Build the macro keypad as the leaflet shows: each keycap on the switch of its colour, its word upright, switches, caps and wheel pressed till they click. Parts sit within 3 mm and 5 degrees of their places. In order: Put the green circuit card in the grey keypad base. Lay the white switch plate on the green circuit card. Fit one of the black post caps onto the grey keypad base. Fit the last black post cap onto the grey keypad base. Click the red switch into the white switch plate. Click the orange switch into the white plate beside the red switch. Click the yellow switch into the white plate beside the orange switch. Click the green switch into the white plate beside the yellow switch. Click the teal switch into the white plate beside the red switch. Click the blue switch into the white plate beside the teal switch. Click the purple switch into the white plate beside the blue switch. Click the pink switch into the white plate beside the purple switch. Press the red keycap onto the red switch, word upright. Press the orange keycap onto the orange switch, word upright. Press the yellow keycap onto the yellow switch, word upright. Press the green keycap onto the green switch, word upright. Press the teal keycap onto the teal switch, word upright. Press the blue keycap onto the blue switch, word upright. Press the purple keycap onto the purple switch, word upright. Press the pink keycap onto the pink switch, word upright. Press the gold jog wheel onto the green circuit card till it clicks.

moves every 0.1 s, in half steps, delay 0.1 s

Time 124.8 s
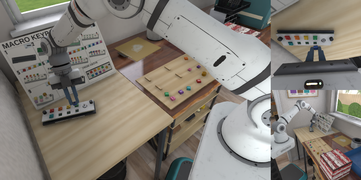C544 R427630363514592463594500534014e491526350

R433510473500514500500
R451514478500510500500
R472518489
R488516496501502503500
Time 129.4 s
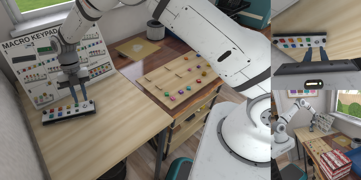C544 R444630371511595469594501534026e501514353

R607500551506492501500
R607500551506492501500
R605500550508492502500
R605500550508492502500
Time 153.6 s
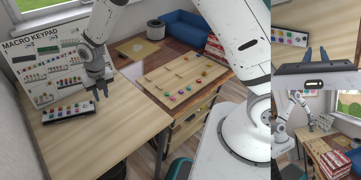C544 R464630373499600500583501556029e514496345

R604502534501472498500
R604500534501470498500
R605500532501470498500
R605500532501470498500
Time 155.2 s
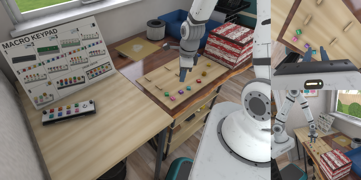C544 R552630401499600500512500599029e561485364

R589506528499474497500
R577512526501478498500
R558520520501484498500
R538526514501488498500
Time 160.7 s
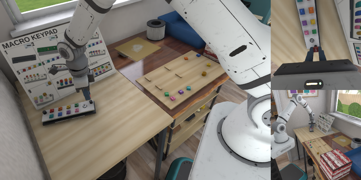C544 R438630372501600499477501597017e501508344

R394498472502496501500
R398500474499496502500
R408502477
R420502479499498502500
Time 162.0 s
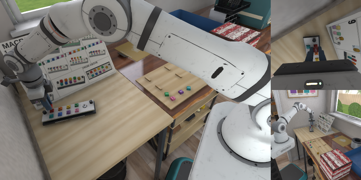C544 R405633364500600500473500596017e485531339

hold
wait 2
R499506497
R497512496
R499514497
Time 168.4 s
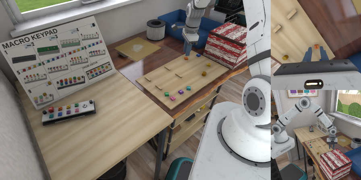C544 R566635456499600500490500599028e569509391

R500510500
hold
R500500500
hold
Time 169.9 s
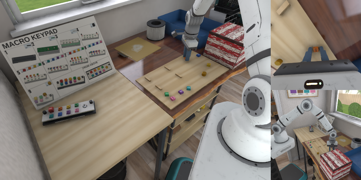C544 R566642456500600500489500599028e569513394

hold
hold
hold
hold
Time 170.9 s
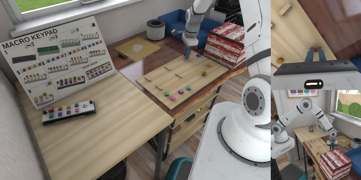C544 R566637456500600500489500599017e568508391

R431458460
R411478447499498502500
R402494442497496501500
R402500442
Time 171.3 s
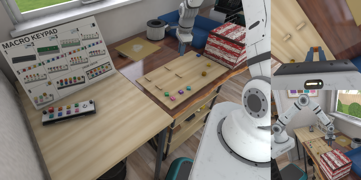C544 R550630447500600500488500599017e559501384

R400500441500498500500
R400500441499498502500
R400500441499496502500
R402500442499496502500
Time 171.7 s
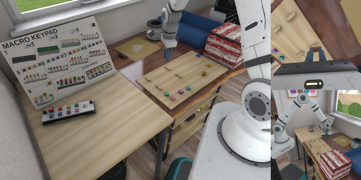C544 R530630434500600500486500599017e548499377

R400500441
R400500441500498500500
R402500442500496500500
R402498442499496502500
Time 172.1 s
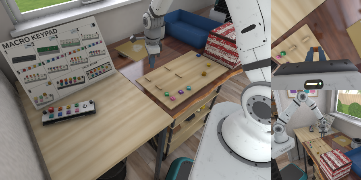C544 R509630422501600500484500599017e537498371

R400498441499496502500
R400500441
R400500441499498502500
R402500442499496502500
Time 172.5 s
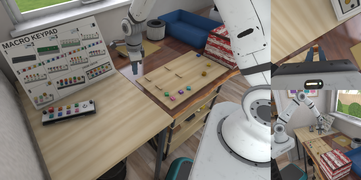C544 R488630410501600500481500598017e526499364

R402500442
R400500441499496502500
R402498442
R403498440
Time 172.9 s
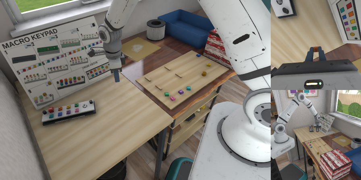C544 R467630397500600500478500598017e515502357

R400498441500498500500
R400500441500496500500
R402500442499496502500
R402500442499496502500
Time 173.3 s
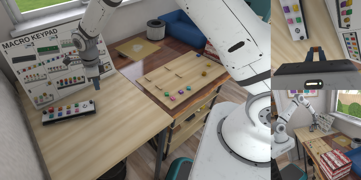C544 R446630385501600500477500597017e504508350

R402500442
R403500443499496502500
R414500449
R426500455
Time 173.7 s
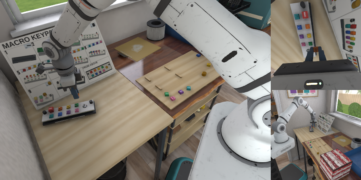C544 R426630373500600500474500597017e495517344

R440504463500498500500
R453508472
R470510484
R484510491
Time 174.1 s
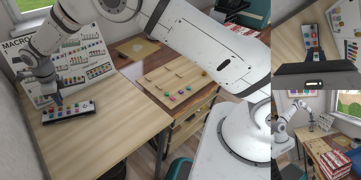C544 R414631366501600500473500596017e489523340

R496508495
hold
R500500500
hold
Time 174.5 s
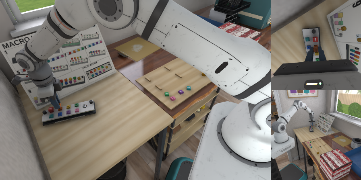C544 R413633365500600500473500596017e489524340

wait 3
R500504500
R500510500
R500514500
R500510500
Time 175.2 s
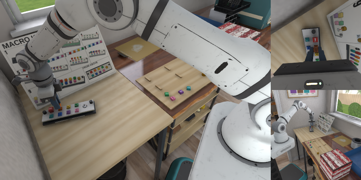C544 R413634365500600500473500596017e488526340

R500508500
R500508500
R502512501
R500512500
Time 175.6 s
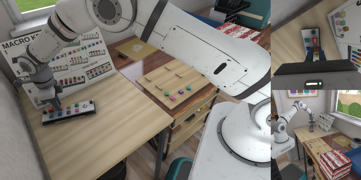C544 R413636365500600500473500596017e488526340

R500516500
R500522500500500500500
hold
hold
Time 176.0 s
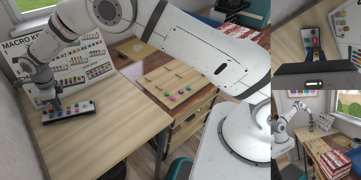C544 R413636365500600500473500596017e487527341

R500508500
R500496500
R500494500
hold
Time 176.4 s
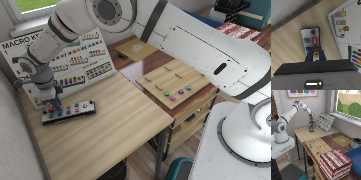C544 R413636365500600500473500596017e488526340

hold
R500494500500500500510
R500494500500500500505
hold
hold
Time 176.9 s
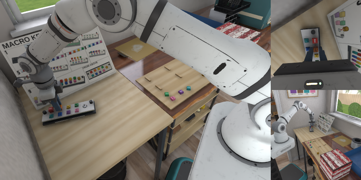C544 R413635366500600500473500596022e488526340

hold
hold
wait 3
R503484499
R512470504500500500506
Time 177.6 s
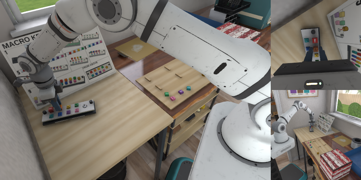C544 R413635365500600500473500596022e488525340

R540468515500504500500
R571480529500508500500
R593490539500510500500
R604496543500510500500
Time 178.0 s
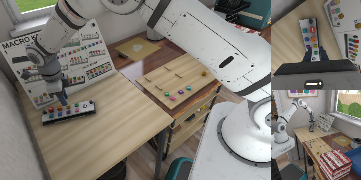C544 R426630371500600500478500597028e496515343

R607500542500512500500
R609500543500512500500
R609500543501512498500
R609500543501512498500
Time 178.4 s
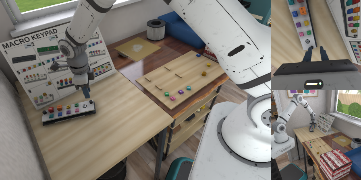C544 R449630380499600500486500599028e507504348

R609500543500512500500
R608500545500512500500
R608500545501512498500
R608500545499510497500
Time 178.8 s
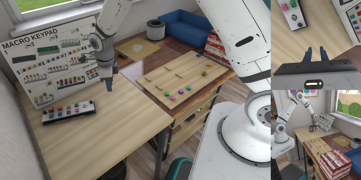C544 R471630389499600500495500600028e518498354

R609500543499510497500
R609500543500512500500
R609500543501512498500
R608500545501512498500
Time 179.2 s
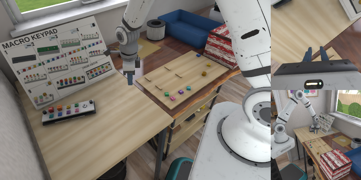C544 R494630398499600500503500600028e530494360

R608500545501512498500
R609500543500512500500
R609500543501512498500
R608500545501512498500
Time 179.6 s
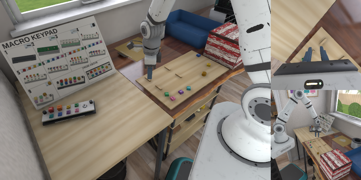C544 R516630408499600500512500599028e542491365

R608500545501510498500
R608498545501512498500
R609498543501512498500
R608500545501512498500
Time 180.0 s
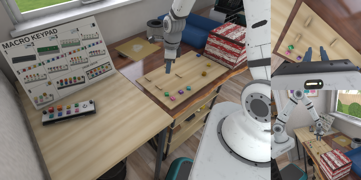C544 R539630417500600500520500598028e554491370

R608500545500512500500
R608500545500512500500
R609500543501510498500
R608500545501510498500
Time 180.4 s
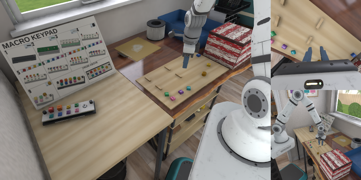C544 R561630426499600500528500596028e567493375

R606500544499512497500
R604500543501512498500
R595504538501510498500
R582510533501510498500
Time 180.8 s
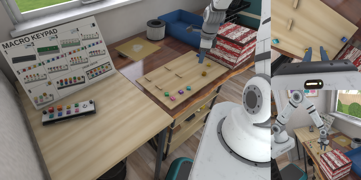C544 R583630435499600500536500593028e579496379

R563520527
R544526519500504500500
R522526510
R507520504501502498500
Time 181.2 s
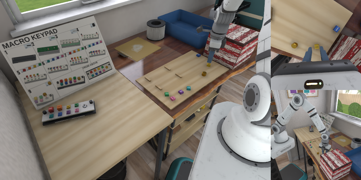C544 R593635439499600500539501592028e584501384

hold
R500502500
hold
hold
hold
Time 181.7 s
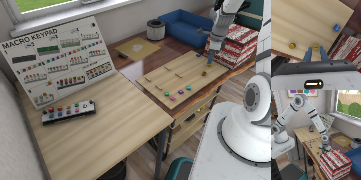C544 R593637439500600500540500592028e584502384

R501510498
R503518499500502500500
R502522501
R500520500
R500514500
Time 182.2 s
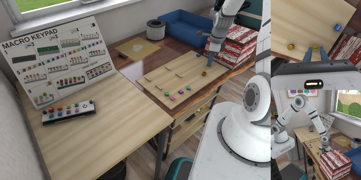C544 R593640439500600500540500591028e585504387

R500508500
R500504500
hold
hold
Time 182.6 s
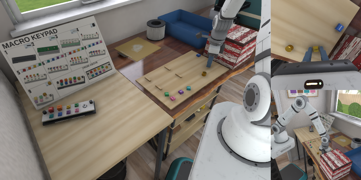C544 R593642439500600500540500591028e585505387

R500500500500500500472
hold
hold
hold
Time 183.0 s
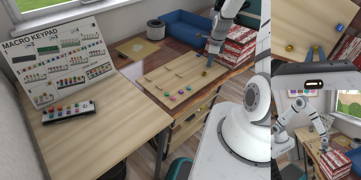C544 R593642439500600500540500591017e585505387

hold
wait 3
R500482500
R496464498500498500500
R478448490500488500500
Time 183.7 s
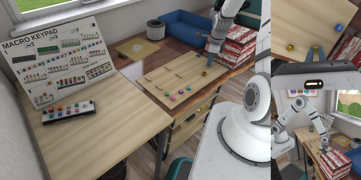C544 R593638439500600500540500592017e584503385

R456446481500476500500
R427460472500468500500
R407480461497464501500
R398494458497462501500
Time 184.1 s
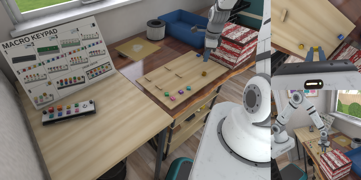C544 R579630433500600500520500598017e576495378

R396498457500460500500
R396500457502460501500
R394500456499462502500
R395500459499462502500
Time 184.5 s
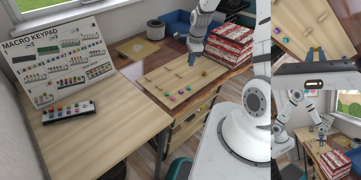C544 R557630424500600500491500600017e564492374

R396500457500460500500
R396500457500460500500
R396500457499462502500
R395500459499462502500
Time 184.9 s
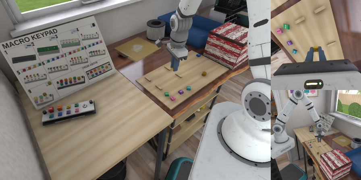C544 R536630415501600500464500593017e552491369

R395498459499462502500
R394498456499460502500
R396500457499460502500
R396500457500462500500
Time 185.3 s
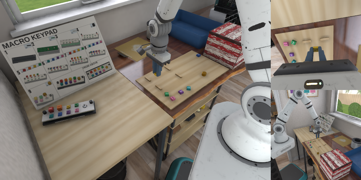C544 R514630406500600500439500579017e540491364

R395500459500462500500
R396500457499462502500
R396500457499462502500
R395498459499462502500
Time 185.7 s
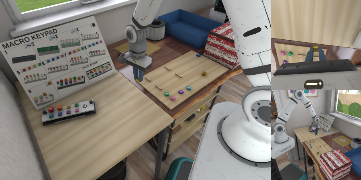C544 R492630397500600500419500559017e528494359

R396498457500460500500
R396500457499460502500
R396500457499462502500
R396500457499462502500
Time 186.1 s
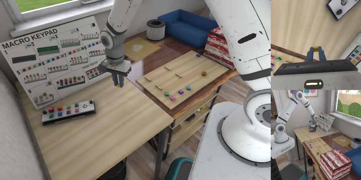C544 R470630388501600500406501534017e517498353

R396498457500462500500
R396498457500462500500
R396500457499460502500
R398500458499460502500
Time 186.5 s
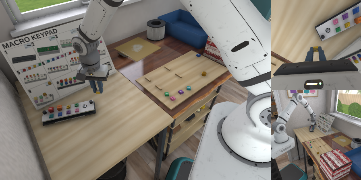C544 R448630379501600500400501506017e506505348

R401500460501462503500
R409500462502466501500
R421502466500472500500
R436504475499478502500
